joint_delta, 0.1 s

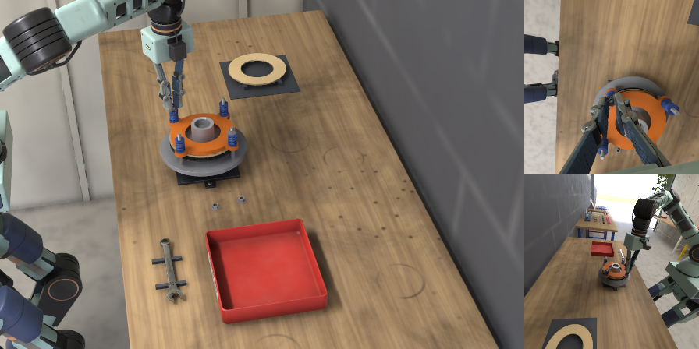R joints 52 51 89 106 -52 79 -64, 470 57 143, -1 1 -100, 91 41 0, 13. Torso joints 329. Base. Camera 363 -1563 1231, 14 76 -63, 98 -19 -1

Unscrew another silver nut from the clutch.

R500558545502450545242495 T501 B500500500
